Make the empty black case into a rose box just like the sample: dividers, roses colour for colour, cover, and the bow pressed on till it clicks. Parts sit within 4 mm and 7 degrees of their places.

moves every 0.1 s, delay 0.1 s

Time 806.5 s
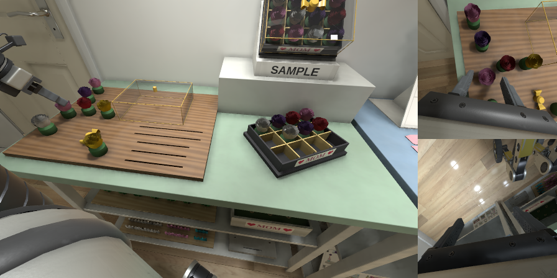C543 R600565219500600500415500553110e606542155 L383568367524587544587500451060e381532273 E532542

L499511500500499500500
L500506500
hold
hold
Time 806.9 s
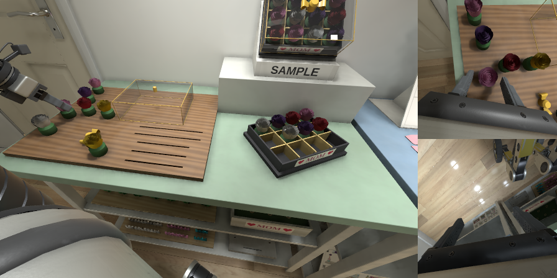C543 R600565219500600500415500553110e606542155 L383572367524586544588500453060e381533272 E532542

L500500500500500500460
L500500500500500500460
L500500500500500500460
hold
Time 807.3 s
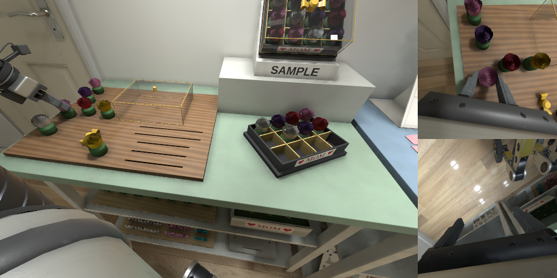C543 R600565219500600500415500553110e606542155 L383572367524586544588500453039e381533272 E532542

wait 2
L500491500
L500481499
L500471499
L501465499
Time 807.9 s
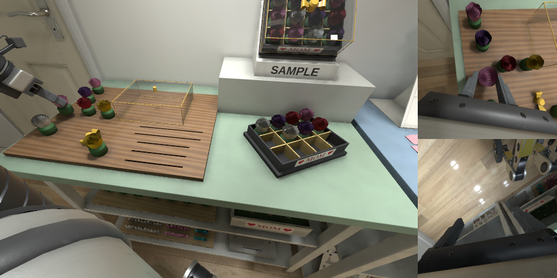C543 R600565219500600500415500553110e606542155 L383566366524586544588500453039e381532272 E532542

L508467497
L518472493e500499498
L531479487e498503492
L540485483
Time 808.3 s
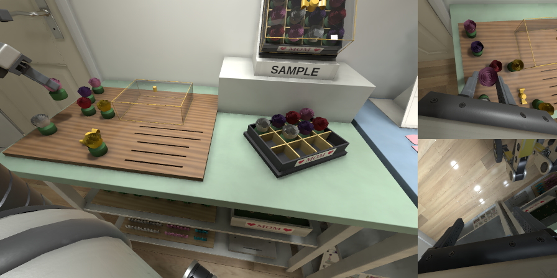C543 R600565219500600500415500553110e606542155 L388552364524586545588500453039e381529273 E532542

L546491481500499500500
L548495481
L549497483
L550498484e500501501
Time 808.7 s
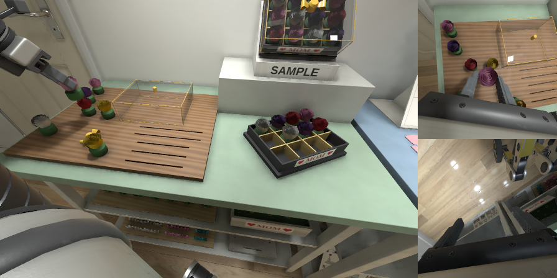C543 R600565219500600500415500553110e606542155 L408549356522586545589501454039e380530267 E532542

L550499485499500499500e501501508
L550499486e501499511
L551500487500500499500e502497515
L551501488500499500500e504497523
